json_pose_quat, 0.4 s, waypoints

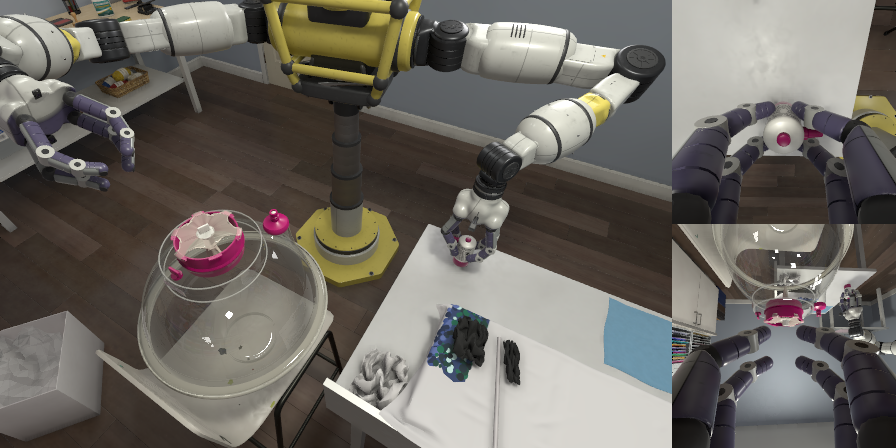R 891 -182 1196, 9 86 -50, -100 10 0, 40, tips 29 -33 234, 29 33 234, -29 32 234, -29 -33 235. L 418 576 705, 8 -2 -100, -16 -99 0, 25, tips 30 24 234, 29 -26 234, -29 -19 234, -29 17 233. Camera 1269 477 1655, -62 -26 -74, -37 93 -2
{"right": {"position": [0.891, -0.182, 1.196], "rotation": [0.371, -0.582, 0.642, 0.335], "gripper": 0.040, "thumb": [0.029, -0.033, 0.234], "index": [0.029, 0.033, 0.234], "middle": [-0.029, 0.032, 0.234], "ring": [-0.029, -0.033, 0.235]}, "left": {"position": [0.418, 0.576, 0.705], "rotation": [0.004, 0.996, -0.078, 0.042], "gripper": 0.025, "thumb": [0.030, 0.024, 0.234], "index": [0.029, -0.026, 0.234], "middle": [-0.029, -0.019, 0.234], "ring": [-0.029, 0.017, 0.233]}}

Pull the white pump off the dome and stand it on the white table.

{"right": {"gripper": 0.041, "thumb": [0.029, -0.033, 0.235], "middle": [-0.029, 0.033, 0.235]}, "left": {"position": [0.418, 0.576, 0.696], "rotation": [0.005, 0.996, -0.078, 0.044], "gripper": 0.010, "thumb": [0.028, -0.004, 0.221], "index": [0.033, 0.014, 0.215], "middle": [-0.025, 0.013, 0.219], "ring": [-0.025, -0.013, 0.219]}}
